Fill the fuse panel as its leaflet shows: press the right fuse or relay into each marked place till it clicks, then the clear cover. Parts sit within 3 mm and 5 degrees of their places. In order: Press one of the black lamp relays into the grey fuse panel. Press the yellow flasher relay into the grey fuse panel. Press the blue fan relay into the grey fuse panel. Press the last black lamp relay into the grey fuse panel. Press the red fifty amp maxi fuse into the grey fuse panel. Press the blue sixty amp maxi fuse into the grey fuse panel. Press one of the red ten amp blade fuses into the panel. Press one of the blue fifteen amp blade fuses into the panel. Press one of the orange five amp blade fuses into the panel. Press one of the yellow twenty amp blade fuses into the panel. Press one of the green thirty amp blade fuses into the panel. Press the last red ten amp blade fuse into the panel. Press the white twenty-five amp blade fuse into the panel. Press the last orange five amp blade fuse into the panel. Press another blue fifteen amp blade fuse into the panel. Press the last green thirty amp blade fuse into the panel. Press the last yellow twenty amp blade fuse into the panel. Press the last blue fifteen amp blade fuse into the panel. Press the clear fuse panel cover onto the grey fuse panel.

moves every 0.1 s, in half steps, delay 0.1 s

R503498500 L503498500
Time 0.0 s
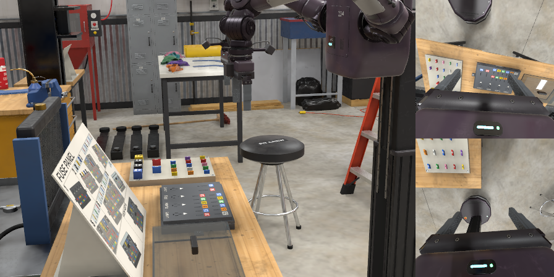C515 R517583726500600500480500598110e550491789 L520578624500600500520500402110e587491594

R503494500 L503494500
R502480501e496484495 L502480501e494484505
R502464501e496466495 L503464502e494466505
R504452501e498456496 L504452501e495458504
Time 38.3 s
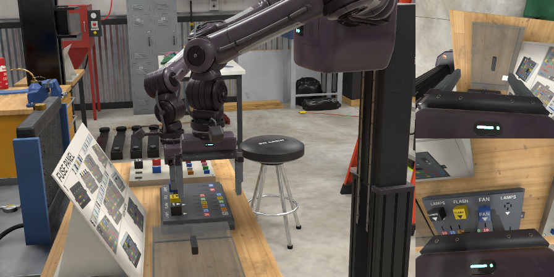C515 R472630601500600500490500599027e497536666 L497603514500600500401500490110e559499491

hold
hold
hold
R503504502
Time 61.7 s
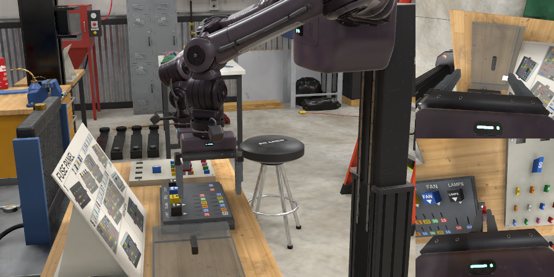C515 R480627632500600500490500599008e503533698 L497602514500600500401500490110e559499491

R547504423e484512432
R533508444e493514447
R523512467
R513510487
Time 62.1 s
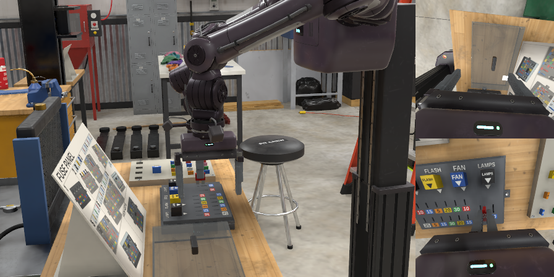C515 R490628614500600501490499599008e500537684 L497602514500600500401500490110e559499491

hold
hold
hold
hold
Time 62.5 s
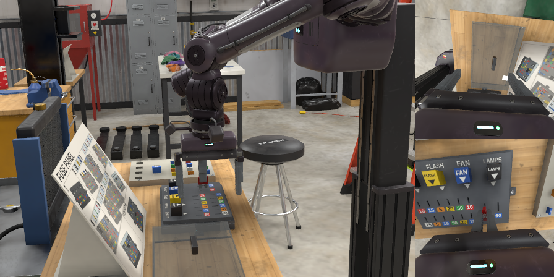C515 R491630612500600500490500599008e500538682 L497602514500600500401500490110e559499491

hold
R500498503
hold
R501498506
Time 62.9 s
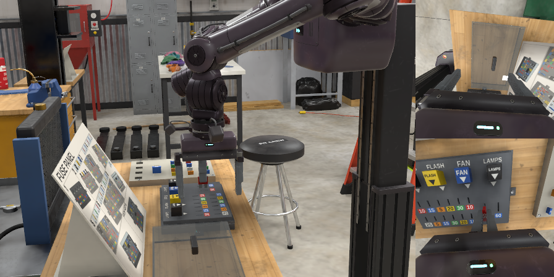C515 R491629612500600500490500599008e500538682 L497603514500600500401500490110e559499491

hold
hold
hold
R502504501
R502510501
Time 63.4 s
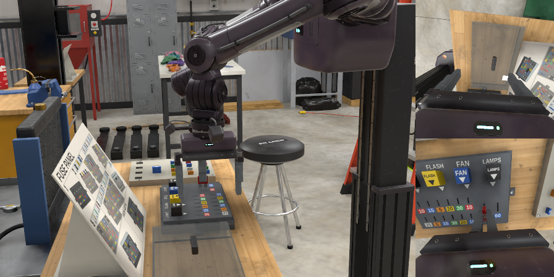C515 R491629613500600500490500599008e500538682 L497602514500600500401500490110e559499491

R503514502
R502514504
R502514504
R502516504
